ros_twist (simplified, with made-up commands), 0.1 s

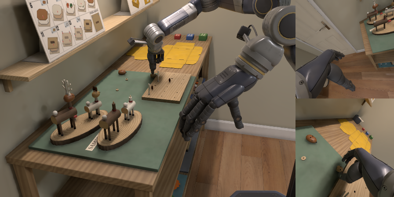R 525 -413 55, 0 -4 -100, 0 -100 4, 37, tips 15 21 124, 24 73 125, 6 73 125, -10 40 66, -21 39 60. L 374 379 234, 0 0 -100, -99 -17 0, 96, tips 15 12 123, 21 -106 124, 4 -106 125, -13 -107 122, -28 -104 102. Base. Camera 475 897 565, 5 -89 -45, -100 -4 -3

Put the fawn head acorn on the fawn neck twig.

right_twist: {linear: {x: 0.000, y: 0.000, z: -0.025}, angular: {x: 0.00, y: 0.00, z: -0.17}}
right_gripper: {position: 0.037}
right_thumb: {thumb_x: 0.000, thumb_y: 0.000, thumb_z: 0.000}
right_index: {index_x: 0.000, index_y: 0.000, index_z: 0.000}
right_middle: {middle_x: 0.000, middle_y: 0.000, middle_z: 0.000}
right_ring: {ring_x: 0.000, ring_y: 0.000, ring_z: 0.000}
right_little: {little_x: 0.000, little_y: 0.000, little_z: 0.000}
left_twist: {linear: {x: 0.000, y: 0.000, z: 0.000}, angular: {x: 0.00, y: 0.00, z: 0.00}}
left_gripper: {position: 0.096}
left_thumb: {thumb_x: 0.000, thumb_y: 0.000, thumb_z: 0.000}
left_index: {index_x: 0.000, index_y: 0.000, index_z: 0.000}
left_middle: {middle_x: 0.000, middle_y: 0.000, middle_z: 0.000}
left_ring: {ring_x: 0.000, ring_y: 0.000, ring_z: 0.000}
left_little: {little_x: 0.000, little_y: 0.000, little_z: 0.000}
cmd_vel: {linear: {x: 0.000, y: 0.000}, angular: {z: 0.00}}
